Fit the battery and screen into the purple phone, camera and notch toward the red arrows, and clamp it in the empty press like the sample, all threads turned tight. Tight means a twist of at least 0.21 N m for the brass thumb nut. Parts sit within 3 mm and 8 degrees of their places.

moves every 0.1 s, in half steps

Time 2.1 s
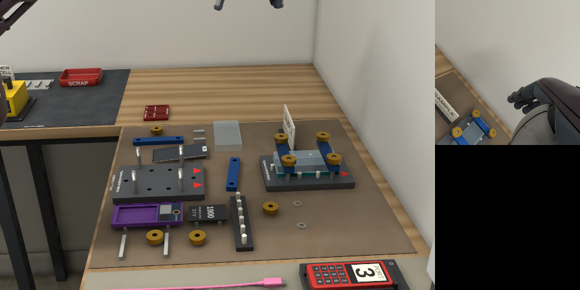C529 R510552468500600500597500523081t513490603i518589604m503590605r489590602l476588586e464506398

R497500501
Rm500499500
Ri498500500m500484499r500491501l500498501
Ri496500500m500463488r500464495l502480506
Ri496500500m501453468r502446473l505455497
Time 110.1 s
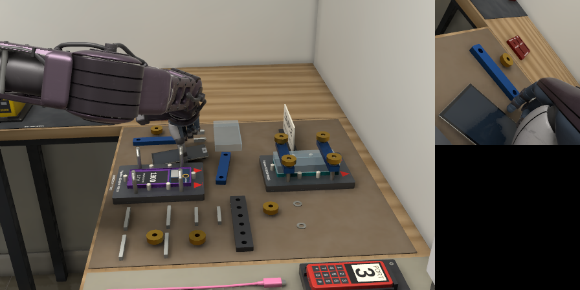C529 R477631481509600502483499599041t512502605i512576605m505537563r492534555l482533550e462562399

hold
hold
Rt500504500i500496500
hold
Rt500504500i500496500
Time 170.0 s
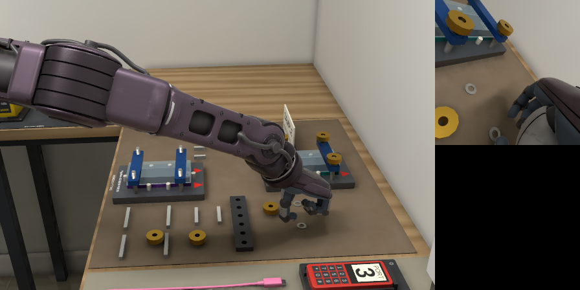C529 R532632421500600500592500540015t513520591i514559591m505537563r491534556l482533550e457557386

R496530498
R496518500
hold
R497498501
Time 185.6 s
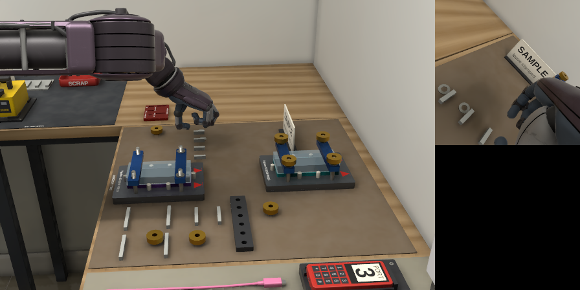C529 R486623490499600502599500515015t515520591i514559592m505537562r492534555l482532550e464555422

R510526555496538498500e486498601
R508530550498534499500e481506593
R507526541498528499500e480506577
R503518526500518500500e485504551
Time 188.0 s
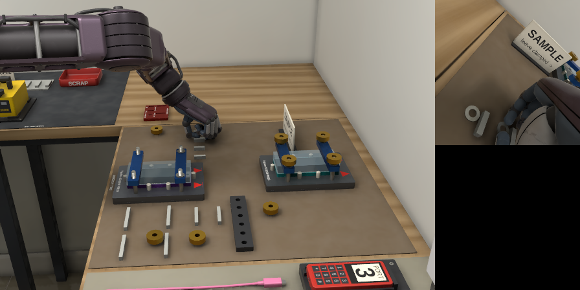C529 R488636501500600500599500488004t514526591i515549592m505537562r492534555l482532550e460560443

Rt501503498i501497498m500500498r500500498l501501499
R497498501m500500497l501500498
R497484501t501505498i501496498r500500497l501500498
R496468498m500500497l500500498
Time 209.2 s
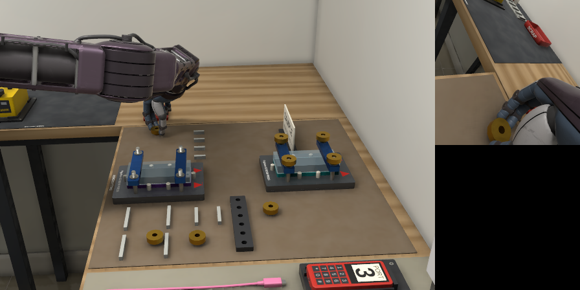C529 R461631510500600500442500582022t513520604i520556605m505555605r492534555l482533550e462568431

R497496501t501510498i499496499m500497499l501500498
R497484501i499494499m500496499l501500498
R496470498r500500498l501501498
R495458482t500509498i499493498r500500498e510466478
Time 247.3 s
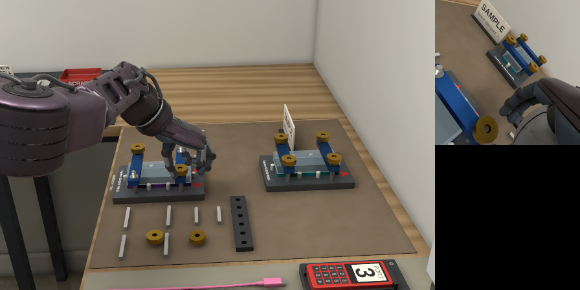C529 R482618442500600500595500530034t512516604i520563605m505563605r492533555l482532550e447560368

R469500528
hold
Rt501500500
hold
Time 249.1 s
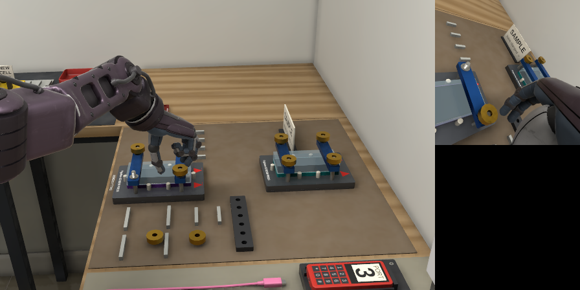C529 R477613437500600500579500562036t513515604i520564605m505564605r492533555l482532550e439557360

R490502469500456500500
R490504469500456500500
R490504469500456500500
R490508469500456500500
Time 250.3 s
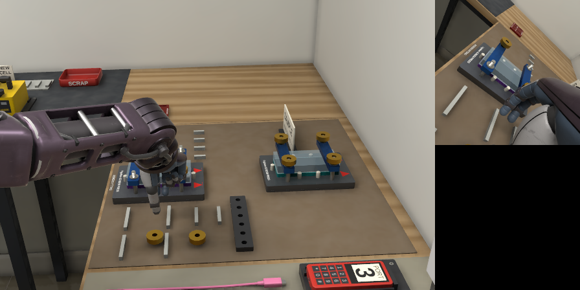C529 R472619418500600500502500600036t513515604i520564605m505564605r492533555l482532550e428557352

R489524471500456500500
R490530473500460500500
R493534477500466500500
R494524484498478499500
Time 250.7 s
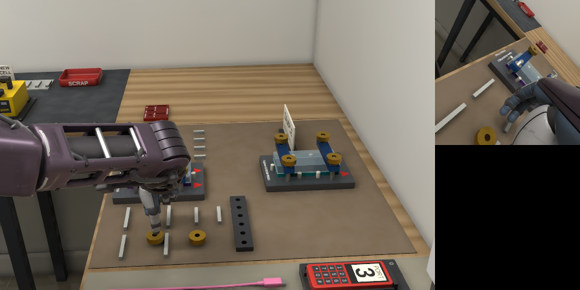C529 R471625412500600501477499597036t513515604i520564605m505564605r492533555l482532550e429558353

R496510494498490499500
hold
hold
hold
R501512503
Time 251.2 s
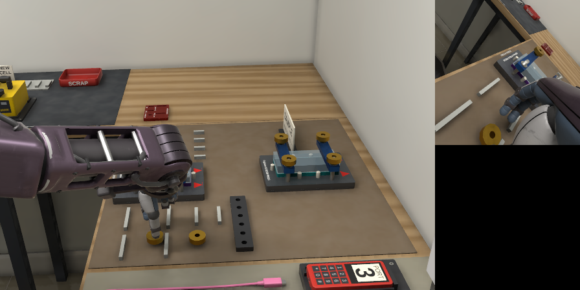C529 R471625412500600500475500597036t513515604i520564605m505564605r492533555l482532550e430558353

R502524505
R500532504
R499530502e513500506
R497520501
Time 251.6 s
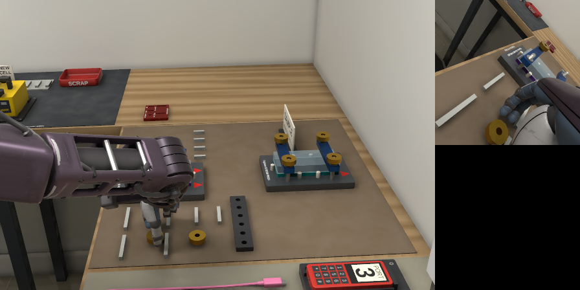C529 R471631412500600500475500597036t513515604i520564605m505564605r492533555l482532550e432559354

hold
R499500502
Rt500505500i500495500m500495500
hold
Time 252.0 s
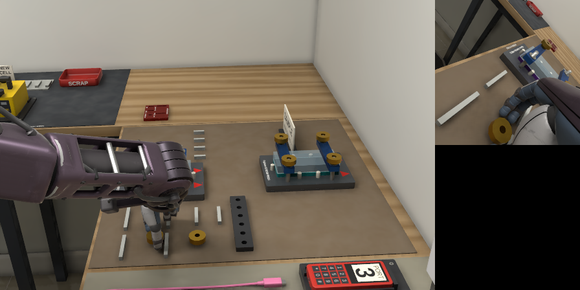C529 R471631412500600500475500597031t513517604i520561605m505561605r492533555l482532550e432559355

hold
Rt500503500i500495500m500495500
Rt500503500
Ri500495500m500496500
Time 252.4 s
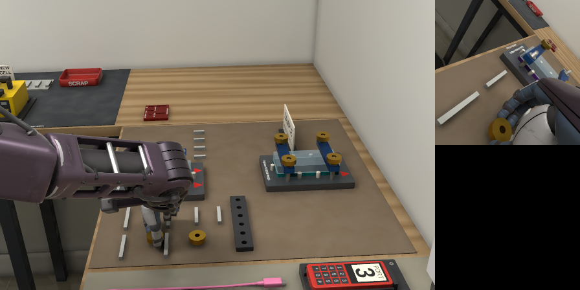C529 R471631412500600500475500597023t513521604i520557605m505556605r492533555l482532550e432559355

Rt500498500i499500500m500495500
Ri500501500m500495500
Rt500503500i500498500m500500499
Rt501510498i500495499m500500499r500500499l500501499
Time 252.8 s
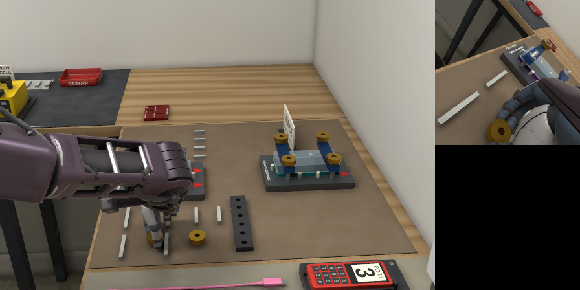C529 R471631412500600500475500597023t513519604i520556605m506554605r492533555l482532550e432559355

R499498502r500500497l501500498
R499486502t500506499i499497499
R497472505500498500500t500506499i499496499m500497499l501500498
R492462518500486500500t500507499i499495499r500500498l500500498
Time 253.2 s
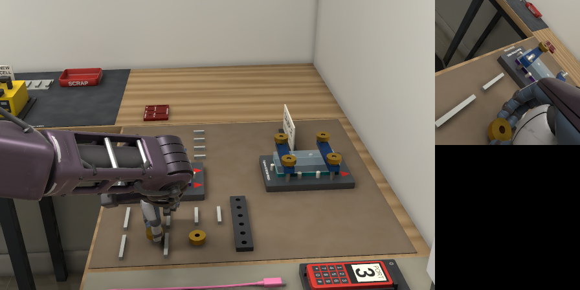C529 R471628413500600500474500597021t512521604i520555605m506555605r492533552l483533547e432558354

R484460534500474500500r500500498
R482462547500464500500t501509498i499494499m499496499r500500498l500500498
R480464552500460500500t502510498r500500498
R479466554499458502500t502511497i499493498m500495498r500500498l500501498
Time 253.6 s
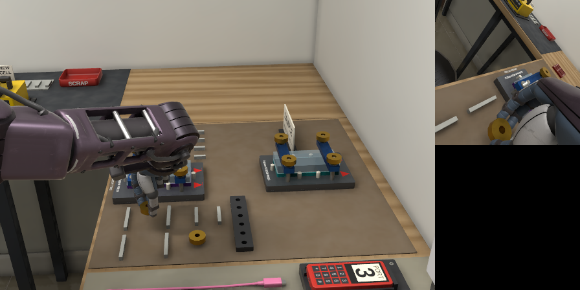C529 R467621421500600500453500588020t512522604i520555606m505554605r492533550l482533545e436558357

R477468553500458500500t502512497r500501498
R478470552500460500500t501512497
R476474551500460500500i499493498l500501499
R477474553500458500500r499501499
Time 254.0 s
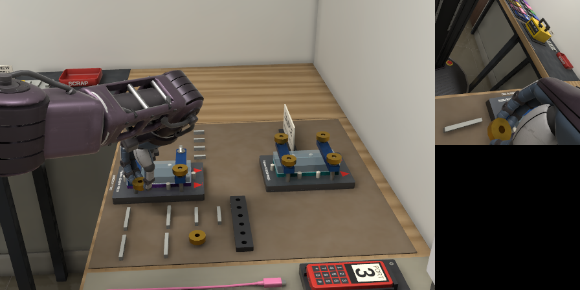C529 R463616431500600500431500572020t512522604i520555606m506554605r492534548l482534544e443557364

R477478553500458500500e542492548
R477482553499460502500e542488553
R476490551499462502500e539488554
R481502540500470500500e529492542
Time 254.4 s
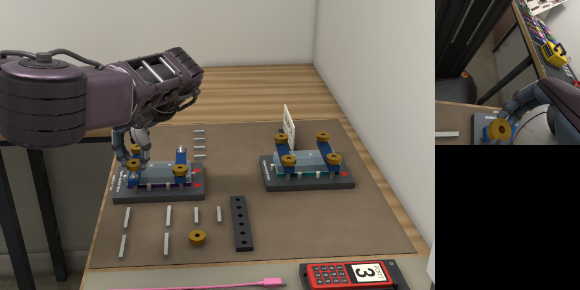C529 R460613440500600500416500554020t512522604i520555606m506554605r491535548l482535543e451555374

R488514525500480500500e521496532
R494514513500490500500
hold
hold
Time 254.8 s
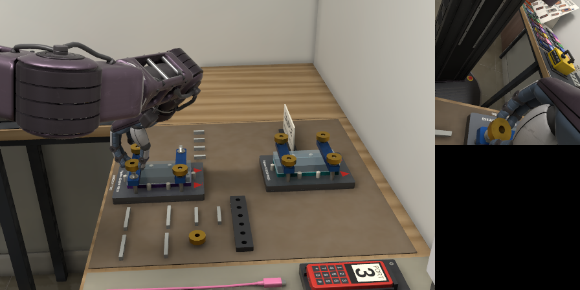C529 R459615443500600500411500545020t512522604i520555606m506554605r491535548l482535543e454555378

hold
R498500499
R500502500
hold
R498502504
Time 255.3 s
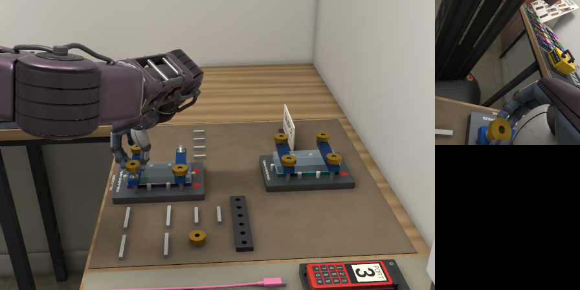C529 R459616443500600500411500545020t512522604i520555606m506554605r491535548l482535543e454555378

R496504503
R496504505
R496504503
R499502502
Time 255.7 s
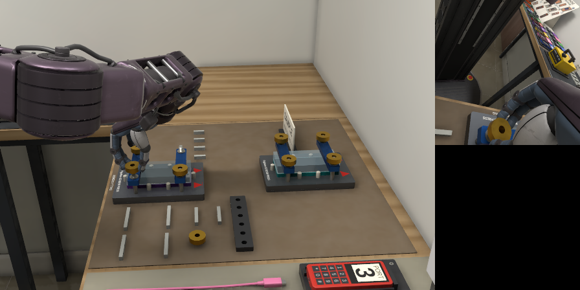C529 R459617443500600500411500545020t512522604i520555606m506554605r491535548l482535543e454556379

R500504500
R498504499
R497506501
R497506501
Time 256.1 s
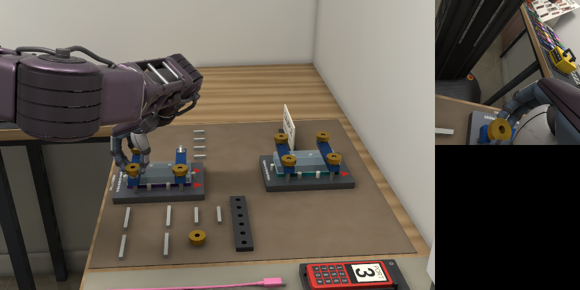C529 R459617443500600500411500545020t512522604i520555606m506554605r491535548l482535543e454556379

hold
hold
R500500500500546500500
R500500500500592500500
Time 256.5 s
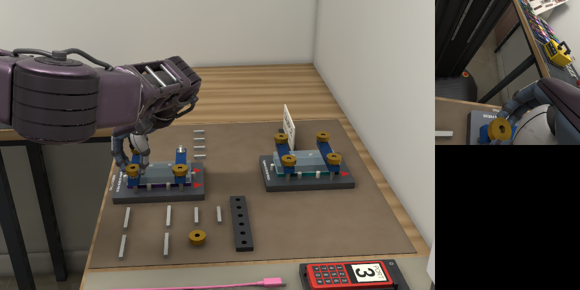C529 R459618443500600499420500560020t512522604i520555605m506554605r491535548l482535543e453556377

R500500500501624498500e441496417
R500500500501626498500
R500502500500618500500t504511497i499492498m499495499r500501499l500501499
R500502500500608500500
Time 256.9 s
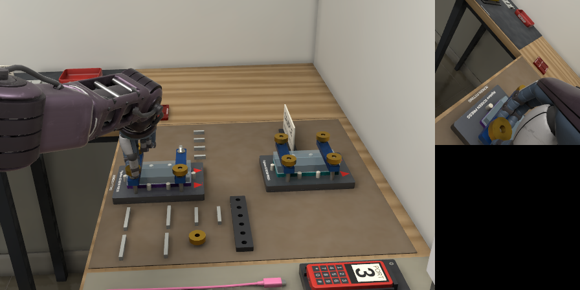C529 R459618443500600499486501599019t512522604i520555606m505554605r491535547l482535543e442556363

R499502502500598500500
R497502501500594500500
R497502501500592500500t502510498i499493498m500497499
R499500502503572499500t501505499i499497499m500499499
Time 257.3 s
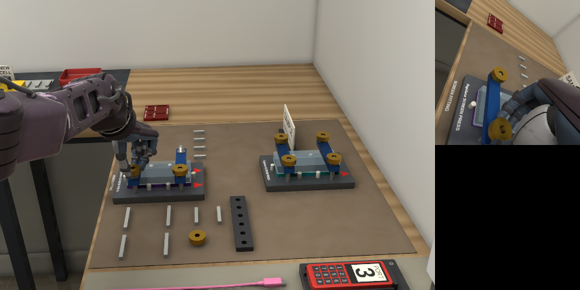C529 R459618443499600499546501589020t512522604i521555605m505554605r491536547l481536542e437557359

Rt501500500i500501500m500501500
Rt501498500i500503500m500503500
R499500502498502499500t501496500i500505500m500504500
Rt501493500i500508500m500508500r500499502l500498502
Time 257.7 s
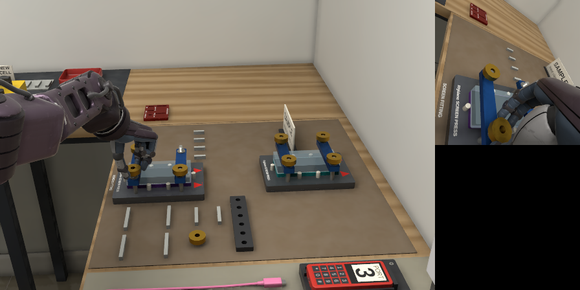C529 R459618443500600500555500584027t512519604i520559605m505557605r491536547l481535542e437557359

Ri500506500r500499505l500499502
R499500502t500498500r500499504l500499504
hold
R504500511r500500502l501498503
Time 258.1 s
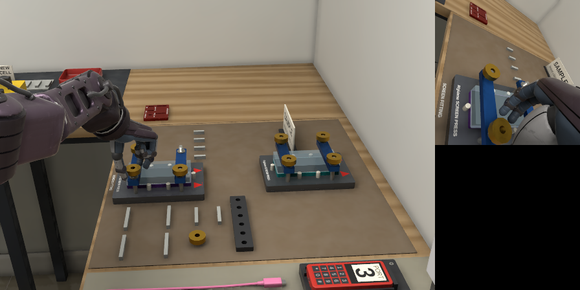C529 R459618443500600500555500584035t512515604i520563605m505563605r491534551l481534546e438557359

R508498521l501499503
R503498528r500500502
R492498527r500500502
R487498527t502506500l500500501
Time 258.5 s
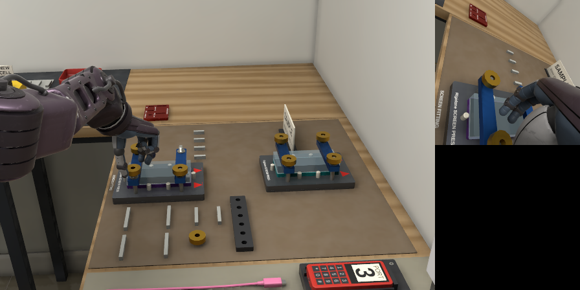C529 R459618447500600500555500584042t510509604i520563605m505563605r492534554l482533549e441558362

R493500530t503509500r500500502l500500501
R503500526t503510500
R515500520t502511500
R524500509t500510499
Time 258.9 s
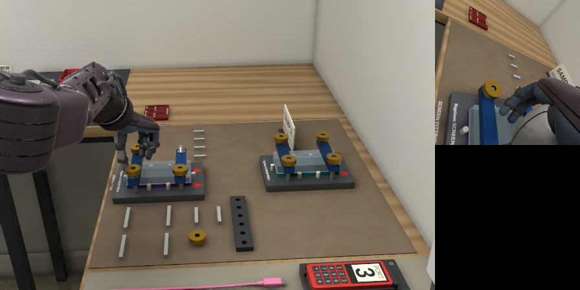C529 R460618451500600500555500584036t516515605i520563605m505563605r492534555l482533550e444558366

R529500500t498508499
R529500489t496506499
R525500481t493502499
R516500475t492498500
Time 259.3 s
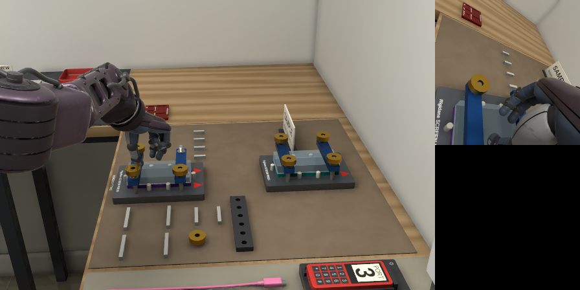C529 R465618449500600500555500584025t516526603i520563605m505563605r492534555l482533550e444558365

R506502474t492494501
R495502478t494491501
R483502483t496488502
R476502491t499487502
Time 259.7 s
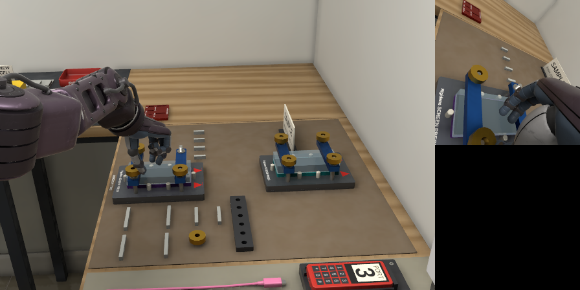C529 R464618446500600500555500584029t507521603i520563605m505563605r492534555l482533550e441557362

R469500501t502488501
R469500510t505490501
R471500520t507494501
R479500526t509499501
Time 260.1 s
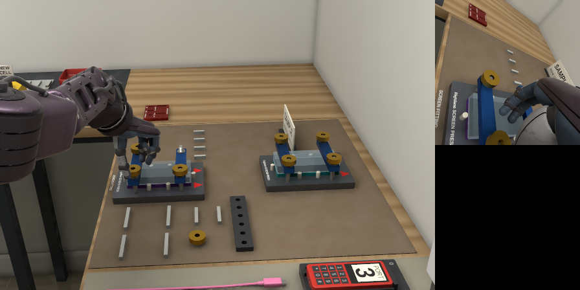C529 R460618446500600500555500584043t506507604i520563605m505563605r492534555l482533550e441558362

R489500528t509504501
R504500524t507507500
R514500518t503507500
R521500507t501507499
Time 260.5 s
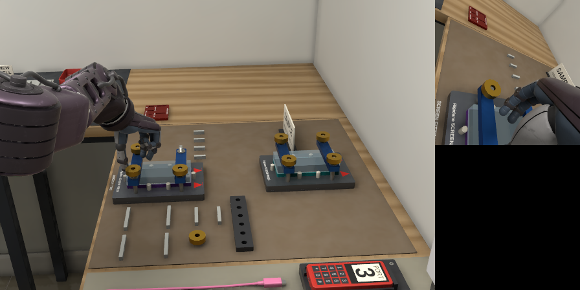C529 R460618451500600500555500584039t518511605i520563605m505563605r492534555l482533550e444559366

R524500500t498506499
R527500490t496507499
R525500483t494505500
R520500476t489502500
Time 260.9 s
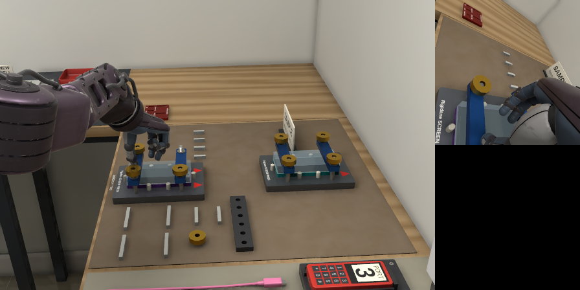C529 R464618450500600500555500584028t523523603i520563605m505563605r492534555l482533550e444558365

R511500472t487497501
R497502474t488492501
R483504479t490488502
R474502490t494487501
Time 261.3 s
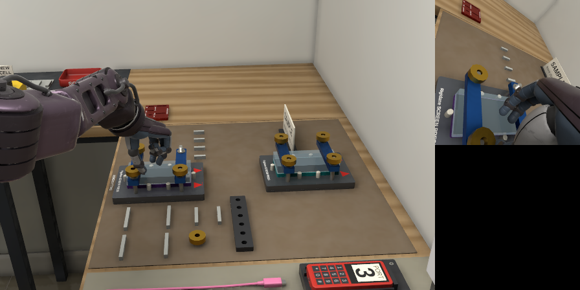C529 R464618445500600500555500584029t507522603i520563605m505563605r492534555l482533550e441558362

R469502501t499487501
R473500505t503490501
Rt506495501
Rt508499501
